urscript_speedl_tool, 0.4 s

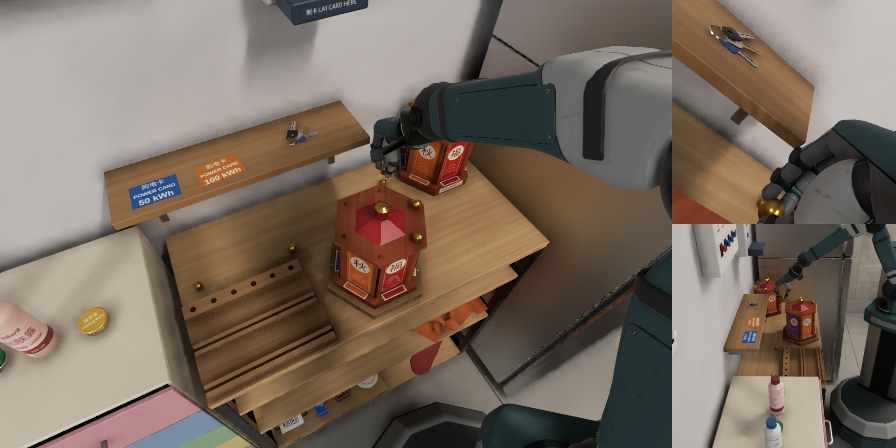R 89 526 534, 0 100 1, -29 -1 96, 10, tips 15 33 124, 24 57 125, 6 57 125. Base. Camera 730, -1 80 60, 100 1 0

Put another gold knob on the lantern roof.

speedl(in_tool([0.182, -0.086, -0.011, 0.00, 0.00, -0.36]), a=5)
rq_move(255)
set_thumb([0.000, 0.000, 0.000])
set_index([0.000, 0.000, 0.000])
set_middle([0.000, 0.000, 0.000])
set_base([0.000, 0.000, 0.000])
